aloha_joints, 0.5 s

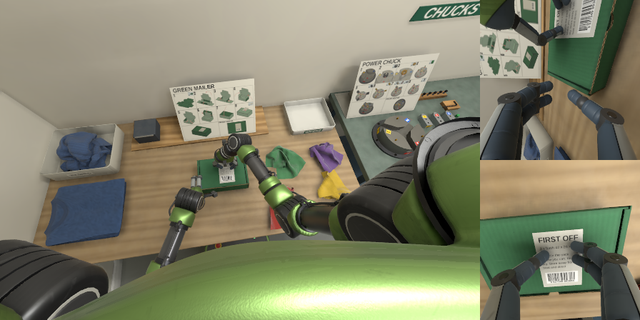R joints -18 5 82 38 -73 106, 478 -26 891, 1 -1 -100, -8 -100 1, 33, tips 0 -25 145, 12 24 146, -12 25 146. L joints -28 -25 114 -4 -80 24, 399 110 946, 76 -6 -64, -64 5 -77, 22, tips 0 20 146, 12 -19 147, -12 -19 146. Torso joints 801. Base. Camera 92 -13 1785, 41 -9 -91, -21 -98 0
[-0.485, -0.438, 1.992, -0.072, -1.392, 0.411, 0.18, 0.000, 0.020, 0.146, 0.012, -0.019, 0.147, -0.012, -0.019, 0.146, -0.314, 0.084, 1.430, 0.659, -1.270, 1.843, 0.26, 0.000, -0.025, 0.145, 0.012, 0.024, 0.146, -0.012, 0.025, 0.146, 0.801, 0.000, 0.000, 0.000]

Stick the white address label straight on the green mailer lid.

[-0.485, -0.438, 1.992, -0.072, -1.392, 0.410, 0.18, 0.000, 0.021, 0.145, 0.012, -0.019, 0.147, -0.012, -0.019, 0.146, -0.367, -0.040, 1.558, 0.648, -1.246, 1.894, 0.28, 0.000, -0.026, 0.145, 0.012, 0.025, 0.147, -0.012, 0.026, 0.146, 0.801, 0.000, 0.000, 0.000]
